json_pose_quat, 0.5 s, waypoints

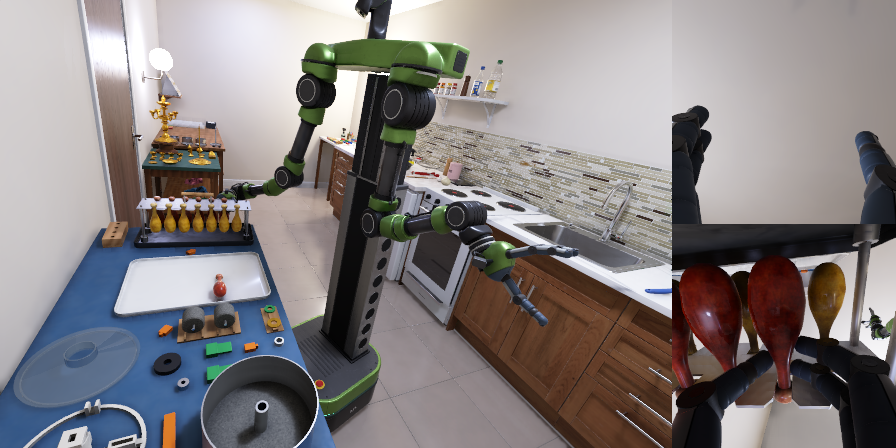R 349 -439 123, 45 89 0, -89 45 -1, 16, tips 0 -18 145, 12 18 146, -12 12 146. L 192 730 377, 22 97 8, 2 8 -100, 126, tips 0 75 145, 12 -74 147, -12 -74 147. Base. Camera 864 795 652, -65 -66 -39, -75 65 15
{"right": {"position": [0.349, -0.439, 0.123], "rotation": [0.603, -0.376, 0.601, 0.367], "gripper": 0.016, "thumb": [0.000, -0.018, 0.145], "index": [0.012, 0.018, 0.146], "middle": [-0.012, 0.012, 0.146]}, "left": {"position": [0.192, 0.730, 0.377], "rotation": [0.730, -0.675, 0.074, -0.081], "gripper": 0.126, "thumb": [0.000, 0.075, 0.145], "index": [0.012, -0.074, 0.147], "middle": [-0.012, -0.074, 0.147]}, "base": [0.000, 0.000, 0.000]}

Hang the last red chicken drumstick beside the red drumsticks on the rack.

{"right": {"position": [0.344, -0.502, 0.148], "rotation": [0.640, -0.338, 0.601, 0.338], "gripper": 0.020, "thumb": [0.000, -0.019, 0.145], "index": [0.012, 0.019, 0.146], "middle": [-0.012, 0.018, 0.146]}, "left": {"position": [0.192, 0.729, 0.378], "rotation": [0.730, -0.674, 0.074, -0.081]}}
